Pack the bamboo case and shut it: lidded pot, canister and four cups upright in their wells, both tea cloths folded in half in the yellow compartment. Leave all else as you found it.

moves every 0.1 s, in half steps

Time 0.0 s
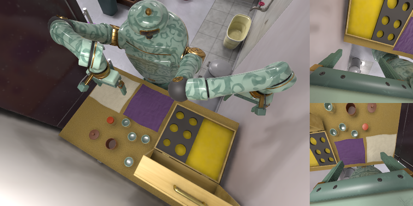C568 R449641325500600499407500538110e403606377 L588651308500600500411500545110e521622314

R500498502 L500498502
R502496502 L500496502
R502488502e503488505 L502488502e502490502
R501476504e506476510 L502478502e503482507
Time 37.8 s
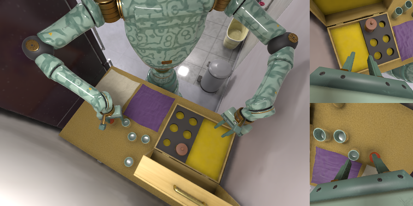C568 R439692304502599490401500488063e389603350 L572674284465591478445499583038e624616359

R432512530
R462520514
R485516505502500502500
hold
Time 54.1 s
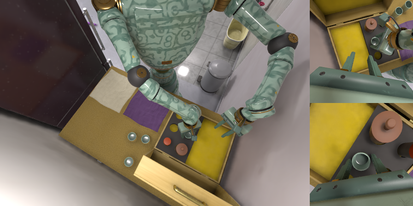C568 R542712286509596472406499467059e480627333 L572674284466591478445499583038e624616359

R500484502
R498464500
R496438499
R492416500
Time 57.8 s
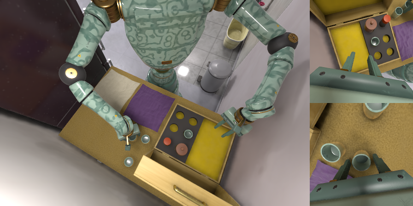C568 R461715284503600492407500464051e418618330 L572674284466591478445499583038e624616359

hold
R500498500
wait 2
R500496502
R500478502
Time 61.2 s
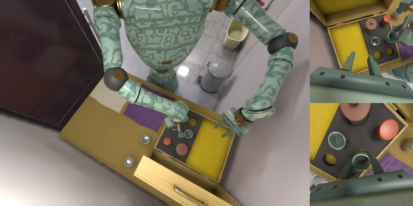C568 R523706297503600491407500463047e461618324 L572674284466591478445499583038e624616359

R498510502
R498512502
R500510502
R500510502
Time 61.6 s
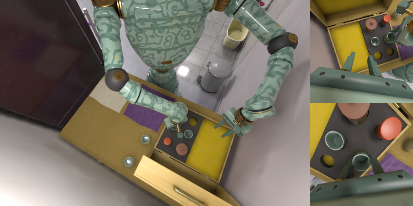C568 R522708297503600492407500463047e461620324 L572674284466591478445499583038e624616359

R500510502
R500510500
R500510500
R500510502
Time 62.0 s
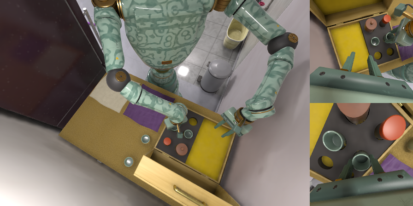C568 R522711297503600491407500463047e462621325 L572674284466591478445499583038e624616359

R500510502
R500510500
R500510500
R500510502
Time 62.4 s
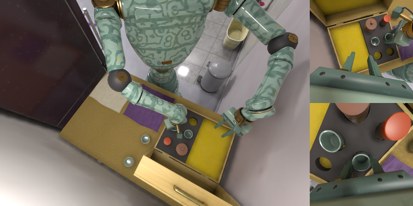C568 R522713297503600491407500463047e462623325 L572673284466591478445499583038e624616359

R500498500
R500498502
hold
hold
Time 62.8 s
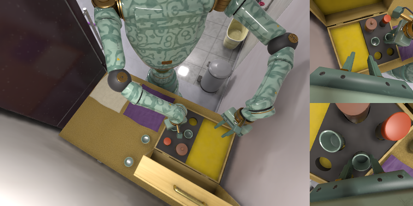C568 R522713297503600491407500463047e462623325 L572674284466591478445499583038e624616359

hold
hold
R500500500500500500511
hold
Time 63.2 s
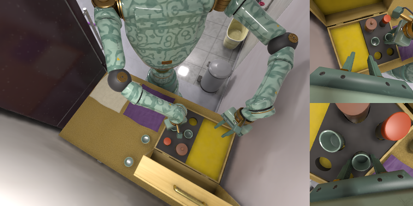C568 R522713297503600491407500463059e462623325 L572674284466591478445499583038e624616359

hold
hold
R500498502
R500484502
R500466500
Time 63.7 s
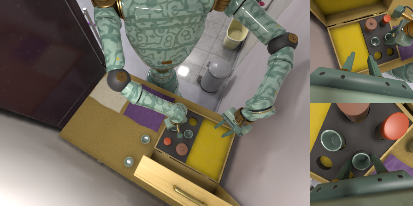C568 R522711297503600491407500463058e462622325 L572674284466591478445499583038e624616359

R497440497
R488418497
R461426491495498497500
R428452482491496496513
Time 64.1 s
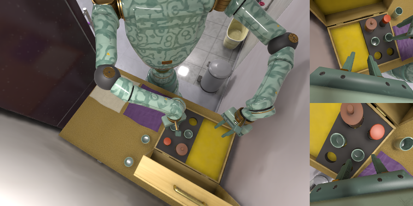C568 R517696296505599488408500462058e455611322 L572674284465591478445499583038e624616359

R405476475489494494500
R397490473487494493500
R397498475487494495500
R399500474487494495500
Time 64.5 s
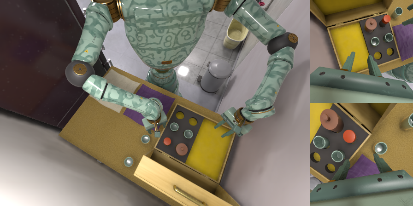C568 R498694291509598481409501458071e432606323 L572674284465591478445499583038e624616359

R405506475487496495500
R411514474487496495500
R439526478493496496500
R475532484497498497500
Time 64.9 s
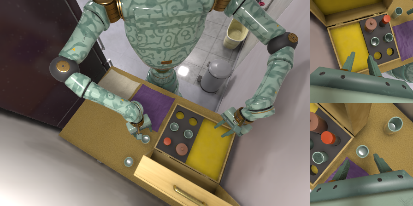C568 R479698285514595473411501455071e417607328 L572673284466591478445500583038e624616359

R496524489
hold
R500500500
hold
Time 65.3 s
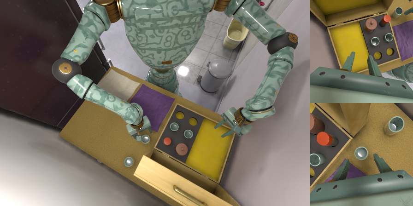C568 R479701284515595473411501455071e418610328 L572674284466591478445499583038e624616359

hold
R502510498
R505526495
R506540489
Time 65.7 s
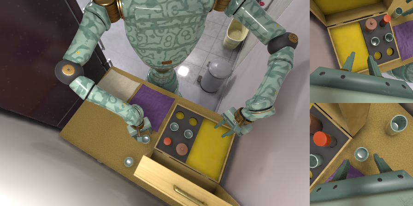C568 R480705283514595473411501455071e419611328 L572674284466591478445499583038e624616359

R507550485500500502500
R507548487
R506538491
R503522495
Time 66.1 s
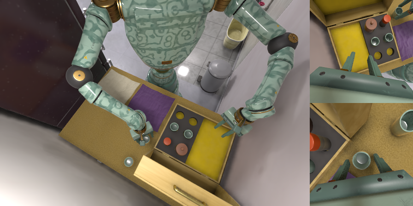C568 R481714281514595473411500455071e425618327 L572674284466591478445499583038e624616359

hold
hold
R498498502500500500468
hold
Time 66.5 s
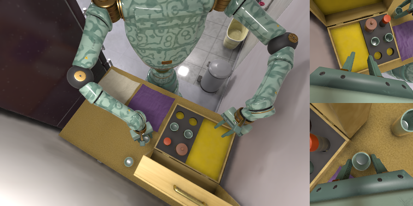C568 R481714280514595472411500455048e425619327 L572674284466591478445499583038e624616359

hold
hold
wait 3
R499486504
R496466509
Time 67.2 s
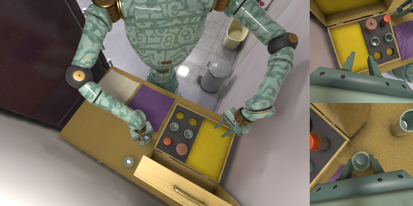C568 R481712281514595473411500455048e425618327 L572674284466591478445499583038e624616359

R490440516
R489416524
R499406531
R519408535500498500500e479452504
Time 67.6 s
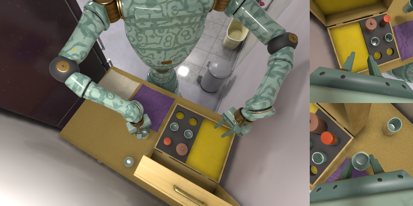C568 R479697286514595472411500455048e417607328 L572673284466591478445499583038e624616359

R552436534500494500500e514472491
R583470531500492500500
R603492527500492500500
R609498526500490500500
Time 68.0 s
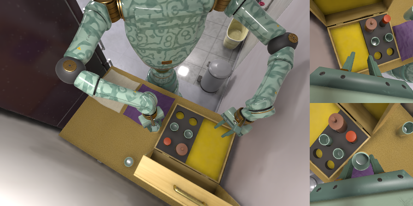C568 R498689293515595473414499450048e425604324 L572674284466591478445499583038e624616359

R607498528500490500500
R605498527500490498500
R607498528500490498500
R607498528500490498500
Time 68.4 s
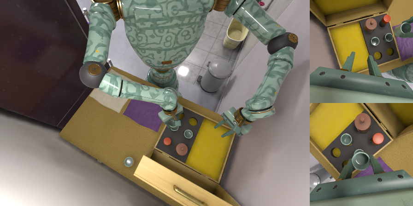C568 R522689298517595475418500443048e445606321 L572674284466591478445499583038e624616359

R605500527500490500500
R605500527498490500500
R603504527498492498500
R597512525500492498500
